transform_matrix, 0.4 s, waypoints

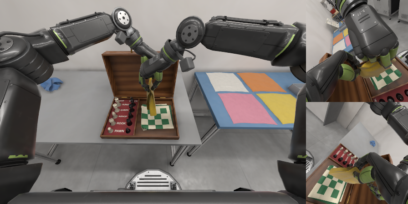R 419 5 255, 11 0 -99, 2 100 0, 0, tips 15 41 123, 24 57 125, 6 56 124, -10 43 56, -22 42 51. L 507 6 253, -9 1 -100, 1 100 0, 0, tips 17 -44 122, 24 -57 124, 6 -57 124, -10 -43 56, -22 -42 51. Base. Head 0 49. Camera 102 -3 531, 66 0 -75, 0 -100 0
right matrix: -0.994 0.015 0.109 0.419 0.015 1.000 -0.001 0.005 -0.109 0.000 -0.994 0.255; gripper: 0.000; thumb: 0.015 0.041 0.123; index: 0.024 0.057 0.125; middle: 0.006 0.056 0.124; ring: -0.010 0.043 0.056; little: -0.022 0.042 0.051
left matrix: -0.996 0.007 -0.094 0.507 0.006 1.000 0.005 0.006 0.094 0.005 -0.996 0.253; gripper: 0.000; thumb: 0.017 -0.044 0.122; index: 0.024 -0.057 0.124; middle: 0.006 -0.057 0.124; ring: -0.010 -0.043 0.056; little: -0.022 -0.042 0.051
base: 0.000 0.000 0.000
head: -0.001 0.850

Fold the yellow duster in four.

right matrix: -0.994 0.015 0.109 0.419 0.015 1.000 -0.003 0.005 -0.109 -0.001 -0.994 0.255; thumb: 0.018 0.061 0.114; index: 0.022 0.046 0.121; middle: 0.006 0.047 0.119; ring: -0.010 0.043 0.055; little: -0.021 0.042 0.051
left matrix: -0.996 0.006 -0.094 0.508 0.006 1.000 0.006 0.006 0.094 0.005 -0.996 0.253; thumb: 0.018 -0.061 0.114; index: 0.022 -0.047 0.120; middle: 0.006 -0.049 0.120; ring: -0.011 -0.042 0.056
base: 0.000 0.092 0.002
